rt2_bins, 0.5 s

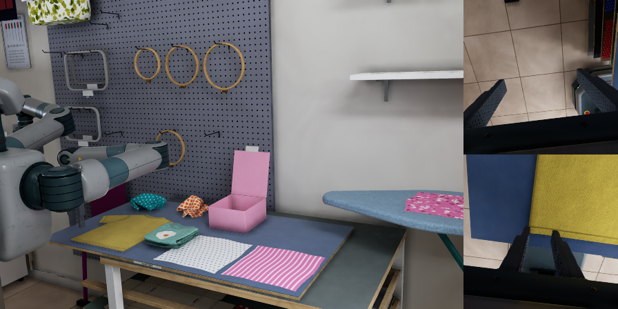R 413 102 80, 0 0 -100, -2 -100 0, 38. L 574 535 265, 0 0 -100, 0 -100 0, 128. Base. Camera -768 -1228 657, 86 47 -20, 47 -88 -4

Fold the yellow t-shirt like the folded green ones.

0 127 127 129 128 128 127 179 128 128 128 128 128 128 0 128 128 128
